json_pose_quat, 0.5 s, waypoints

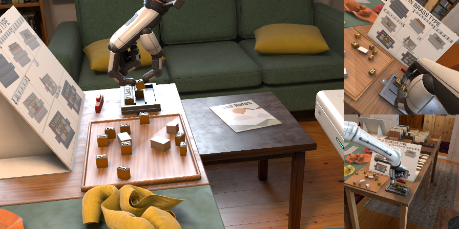R 626 -143 59, -11 1 -99, 97 21 -11, 6, tips 25 47 155, 25 85 156, 9 64 89, -15 61 79, -31 60 72. Camera 503 997 474, 4 -91 -40, -100 -2 -5
{"arm": {"position": [0.626, -0.143, 0.059], "rotation": [0.046, -0.627, -0.777, 0.031], "gripper": 0.006, "thumb": [0.025, 0.047, 0.155], "index": [0.025, 0.085, 0.156], "middle": [0.009, 0.064, 0.089], "ring": [-0.015, 0.061, 0.079], "little": [-0.031, 0.060, 0.072]}}

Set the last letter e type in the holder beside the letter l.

{"arm": {"position": [0.632, -0.152, 0.053], "rotation": [0.044, -0.663, -0.747, 0.032], "gripper": 0.000, "thumb": [0.026, 0.054, 0.152], "index": [0.027, 0.078, 0.153], "little": [-0.030, 0.059, 0.073]}}
